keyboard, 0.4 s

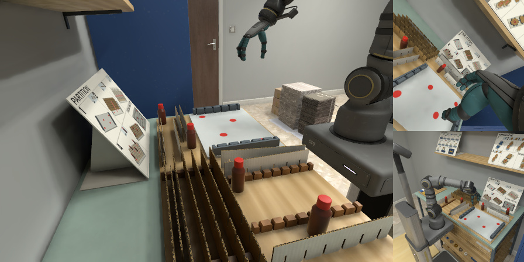R 193 109 798, 2 100 0, -98 2 -20, 58, tips 13 4 104, 18 74 105, 3 75 105. Base. Camera 402, -2 44 90, 100 5 0

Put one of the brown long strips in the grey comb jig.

> a52 f33 s69 q1 l2 x36 thumb 0 14 0 index 0 -15 0 middle 0 -15 0
